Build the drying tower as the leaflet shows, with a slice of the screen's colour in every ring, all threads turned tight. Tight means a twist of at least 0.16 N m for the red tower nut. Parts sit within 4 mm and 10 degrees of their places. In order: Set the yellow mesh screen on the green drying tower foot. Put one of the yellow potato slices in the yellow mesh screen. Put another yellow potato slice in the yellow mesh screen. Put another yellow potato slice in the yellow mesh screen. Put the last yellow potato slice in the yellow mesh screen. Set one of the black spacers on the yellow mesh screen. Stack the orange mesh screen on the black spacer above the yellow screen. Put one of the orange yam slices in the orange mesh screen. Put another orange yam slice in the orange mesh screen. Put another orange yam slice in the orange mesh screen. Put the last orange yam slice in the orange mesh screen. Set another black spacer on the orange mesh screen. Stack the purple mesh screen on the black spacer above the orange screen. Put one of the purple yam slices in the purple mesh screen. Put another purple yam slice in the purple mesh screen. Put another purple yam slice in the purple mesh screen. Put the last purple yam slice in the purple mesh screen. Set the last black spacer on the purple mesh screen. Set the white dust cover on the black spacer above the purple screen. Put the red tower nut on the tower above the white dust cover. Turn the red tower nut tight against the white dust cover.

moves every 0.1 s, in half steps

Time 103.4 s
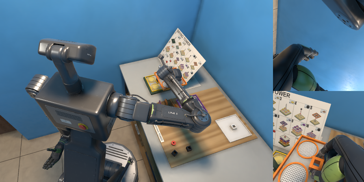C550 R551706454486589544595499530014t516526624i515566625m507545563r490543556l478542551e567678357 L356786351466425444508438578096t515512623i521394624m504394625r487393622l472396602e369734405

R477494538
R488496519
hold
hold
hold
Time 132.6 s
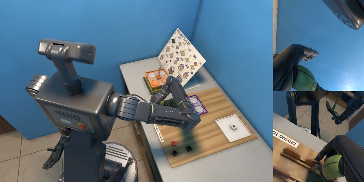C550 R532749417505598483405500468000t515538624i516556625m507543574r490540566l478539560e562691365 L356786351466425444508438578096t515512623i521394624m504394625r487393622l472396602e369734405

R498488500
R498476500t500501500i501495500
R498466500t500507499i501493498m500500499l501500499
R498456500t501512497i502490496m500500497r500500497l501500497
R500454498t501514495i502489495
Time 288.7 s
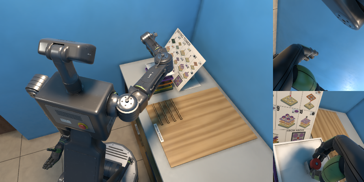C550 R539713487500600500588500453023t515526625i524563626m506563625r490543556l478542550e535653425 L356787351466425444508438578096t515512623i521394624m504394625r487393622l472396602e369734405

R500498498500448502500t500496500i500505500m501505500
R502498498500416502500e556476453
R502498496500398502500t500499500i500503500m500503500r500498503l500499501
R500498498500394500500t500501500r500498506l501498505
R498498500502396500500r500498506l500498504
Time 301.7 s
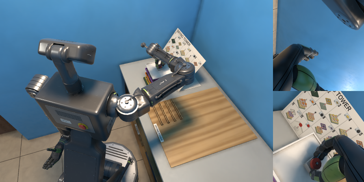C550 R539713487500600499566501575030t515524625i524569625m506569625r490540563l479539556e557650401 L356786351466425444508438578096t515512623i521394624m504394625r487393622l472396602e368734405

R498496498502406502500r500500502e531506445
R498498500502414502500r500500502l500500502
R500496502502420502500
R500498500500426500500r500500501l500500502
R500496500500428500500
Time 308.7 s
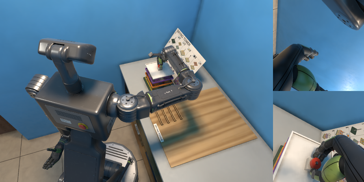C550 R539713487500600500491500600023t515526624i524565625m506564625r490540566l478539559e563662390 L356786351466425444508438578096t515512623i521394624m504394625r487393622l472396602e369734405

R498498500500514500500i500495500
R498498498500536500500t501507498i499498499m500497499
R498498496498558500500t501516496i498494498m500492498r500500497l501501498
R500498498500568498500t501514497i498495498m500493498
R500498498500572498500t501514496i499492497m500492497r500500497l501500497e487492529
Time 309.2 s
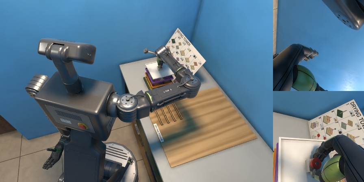C550 R539713487500600500535500594020t515529624i524563625m506564625r490540563l479540557e562661392 L356787351466425444508438578096t515512623i521394624m504394625r487393622l472396602e369734405

R500498498500572500500t502517495i499491497m500491496r500500497l500500498
R502498498500572500500t502519494l500500498
R500498498500572500500r500500497l500500498
R502498498500566498500r500500497l500501498
R502498498500542498500t505521493i497490497m499489496l500501498
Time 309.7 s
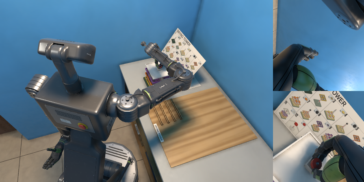C550 R538713488500600500583500556018t511529623i525561625m506563625r491540559l479540554e556661404 L356787351466425444508438578096t515512623i521394624m504394625r487393622l472396602e369734405

R502498496t507524492m499488495r500501498l500501498
Rt509527490i497489496m499486494l500501498
Rt510527490r499501498l500501498
R505498494500504500500e500492502
R505498494500516500500t510527490r499501499
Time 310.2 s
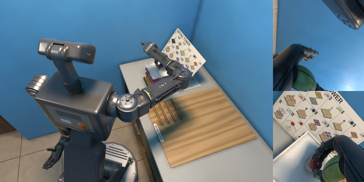C550 R538713488500600501586500552018t511530623i524561625m505563625r490541557l478542551e555661405 L356787351466425444508438578096t515512623i521394624m504394625r487393622l472396602e368734405

R505498494498530500500
R505498494498536500500
R505498494500538500500t511527490i497488495r500502499
R503498494500538500500
R501498494500534500500
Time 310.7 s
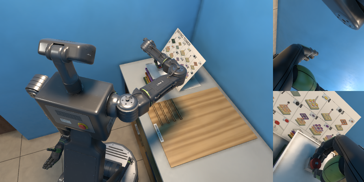C550 R539713487500600500598500522017t510530623i524562624m505561624r490543556l478542551e550662412 L356787351466425444508438578096t515512623i521394624m504394625r487393622l472396602e368734405

R500498496500522502500t513527490m500489495
hold
Rt514527490
R500498496500502500500
Rt515528489
R500498498500500500500t512521493i498490497m499491496
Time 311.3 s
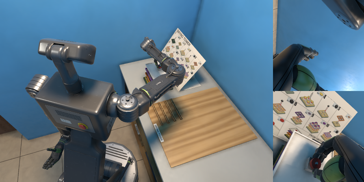C550 R539713487500600500599500516017t510530623i524562624m506562624r490543556l478542551e548662413 L356787351466425444508438578096t515512623i521394624m504394625r487393622l472396602e368734405

R500498498500494500500t504507499i499497499m500497499
R500498498500486500500t500499500i500501500m500501500
R500498498500482500500t500497500i500503500m500503500
R500498500500478500500t500496500i500504500m500505500e511492487
R500498500500460500500
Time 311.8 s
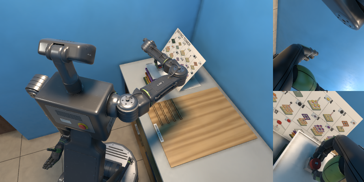C550 R539713487500600500595500532025t510526624i524566625m506566624r490543556l478542551e550661411 L356787351466425444508438578096t515512623i521394624m504394625r487393622l472396602e369734405

R500498500500440500500i500501500
R498498498500430500500t502499500i500501500m500502500r500499502l500500502
R498496498500432502500t504499500i500502500r500498506l501498505
R498496498500458502500r500499505l500499504
R498498498502484500500m500501501r500497504l501497504
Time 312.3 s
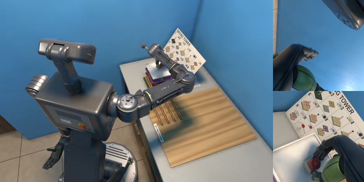C550 R539713487500600499567501574029t514524624i524568625m506568625r490542561l478540555e558661400 L356786351466425444508438578096t515512623i521394624m504394625r487393622l472396602e369734405

R498498500t501500501r500498504l501498503
Rt501500501i499501501l501499503e500492502
hold
Rr500500502
Rt501506500i500494500m500495500r500501502l500500501
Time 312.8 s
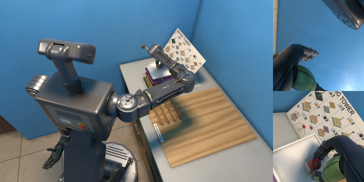C550 R539713487500600500567500574030t514524625i523569626m506569625r490540565l479539559e558660400 L356786351466425444508438578096t515512623i521394624m504394625r487393622l472396602e369734405

R498498498500502500500
Rt500501500i500494500m500494500
R500498498i500494500m500495500
Ri500499500m500494500
R500498498500502500500t501515496i499494497m500495497r500500499l500501499
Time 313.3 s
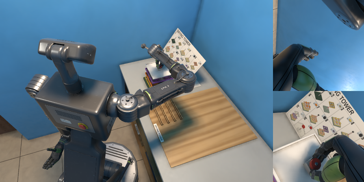C550 R539713487500600500568500574022t515525625i524563626m506562626r490540566l479539559e558660400 L356786351466425444508438578096t515512623i521394624m504394625r487393622l472396602e369734405

Rt503529491i498489496m500491495r500500497l501500498
R498498496500506500500t503530490i498488496m500490495l501500497
R500496498500510500500t503528490r500500497l501501497
R500496498500518500500t503528490i498486495m499488494r500500497l501501497
R500498498500526500500t503528489m499487494r500500497
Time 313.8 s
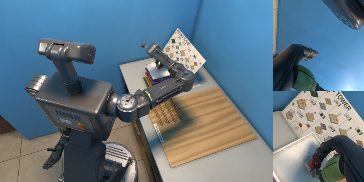C550 R539713487500600500575500566019t514529624i524562625m506562625r490540562l479540555e557661401 L356787351466425444508438578096t515512623i521394624m504394625r487393622l472396602e369734405

R500498498500530500500t504530488i497485494m499486493r500500497l500500498
R500496498500532498500t505532487i497485494m499485493r500500497l500500498
R500496498500532498500t507533486i497484494l500500498
R502496496500532500500t509533486r500501497l500501498
R502496496500532500500t511533486m500484492
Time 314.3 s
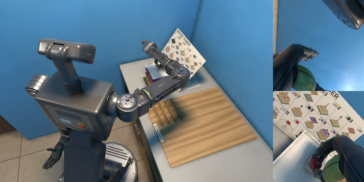C550 R539713487500600500591500542016t509530624i525561625m506562625r490541557l479541552e553661407 L356787351466425444508438578096t515512623i521394624m504394625r487393622l472396602e369734405

R502496496500530500500
R503496494500520500500
Rt515532486r499501499l500501499
hold
Rt516532486i495484494r500502499
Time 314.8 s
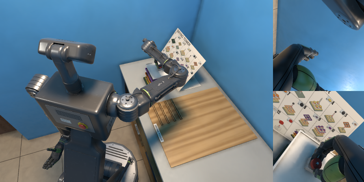C550 R539713487500600500595500532016t508530623i526561625m507562625r490542556l478542551e551662410 L356787351466425444508438578096t515512623i521394624m504394625r487393622l472396602e369734405

R502496496500502500500
R502496496500510500500t517532486
R500496498500520500500e486494517
R500496498500524500500
R500496498500522500500t517533485m498486493
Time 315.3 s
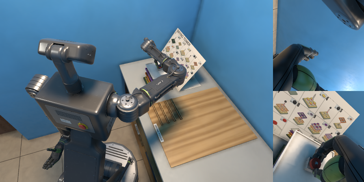C550 R539713487500600500598500521016t510530624i524562625m507561624r490543556l478542551e549661412 L356787351466425444508438578096t515512623i521394624m504394625r487393622l472396602e369734405

R500496498500514500500
hold
hold
R500496500500516500500t518533485i497482493m499487494
R500496500500530500500
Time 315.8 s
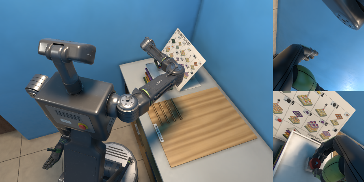C550 R539713487500600500600500508015t510530624i524562625m505560624r490543556l478542551e548662414 L356787351466425444508438578096t515512623i521394624m504394625r487393622l472396602e369734405

R498496502500524500500
Rt520533485m500489495
R500496502i496481492
hold
Rt514525491i496485495m501493497
R500494504t506509498i498495498m500498499
Rt500499500i500501500m500502500
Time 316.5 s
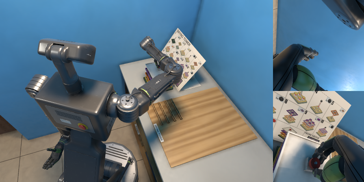C550 R539713486500600500600500501015t509530624i525562625m505558624r490543556l478542551e546662416 L356787351466425444508438578096t515512623i521394624m504394625r487393622l472396602e369734405

R500494504t500497500i500503500m499503500
R498492502t501496500i500505500m500505500
R498486502t504485500i499516500m500519501r500498504l500498504
R498476500t506477500i499520500m501524501l500499503
R496458496t505484500i499515500m501519501r500498507l501498505e502472500
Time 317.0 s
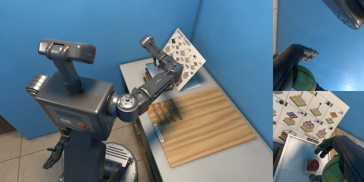C550 R539710487500600500600500501056t513510624i524581626m505581625r490541559l478540554e545661416 L356787351466425444508438578096t515512623i521394624m504394625r487393622l472396602e369734405

R491442489t502494500m501508500l500499503e502450498
R482428478t501501500m501501500r500500504e505432490
R473420465r500500502l500500502e503418486
R462424452r500500502e502416482
R456434448l501500502e498420480
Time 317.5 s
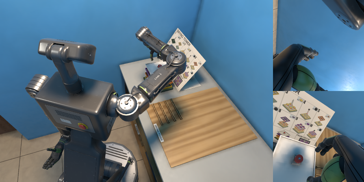C550 R532691479500600501600500501061t515509624i524584626m506584625r490540565l478539558e546643413 L356787351466425444508438578096t515512623i521394624m504394625r487393622l472396602e368734405

R464454457e496436482
R475472470r500500501l500500501e495458488
R487486483l500500501e497478494
hold
hold
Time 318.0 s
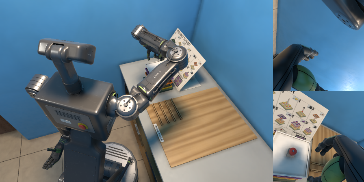C550 R528686474500600500600500501061t515509624i524584626m506584625r490540566l479539559e546633410 L356787351466425444508438578096t515512623i521394624m504394625r487393622l472396602e369734405

hold
R498498498
hold
hold
hold
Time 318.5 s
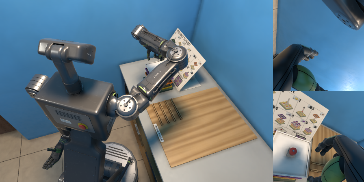C550 R527686474500600500600500501061t515509624i524584626m506584625r490540566l479539559e546633410 L356787351466425444508438578096t515512623i521394624m504394625r487393622l472396602e369734405

hold
hold
hold
hold
hold
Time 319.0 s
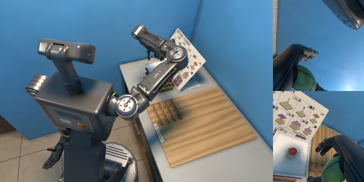C550 R527686474500600500600500501061t515509624i524584626m506584625r490540566l479539559e546633410 L356787351466425444508438578096t515512623i521394624m504394625r487393622l472396602e369734405

done
